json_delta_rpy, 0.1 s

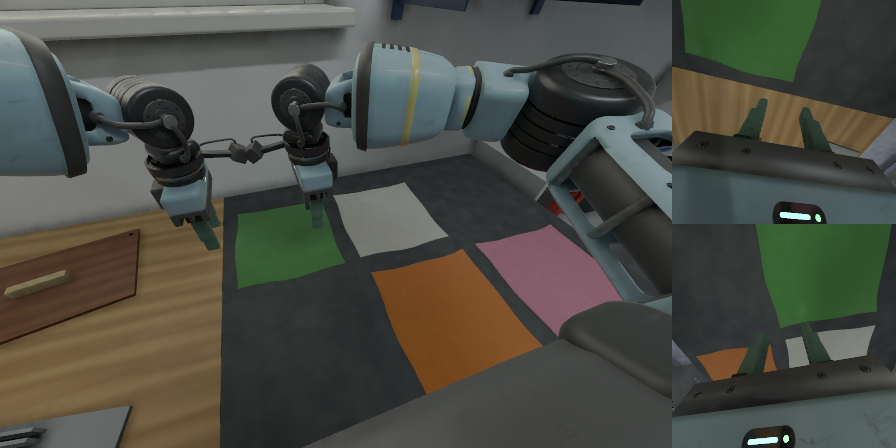R 536 -92 161, -1 0 -100, 100 0 -1, 45. L 539 94 163, 0 1 -100, -100 0 0, 46. Base. Head -18 45. Camera 187 -25 483, 67 -22 -71, -31 -95 0

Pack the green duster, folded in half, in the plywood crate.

{"base": {"forward": 0.5, "left": -5.9, "turn_left": 0.0}}
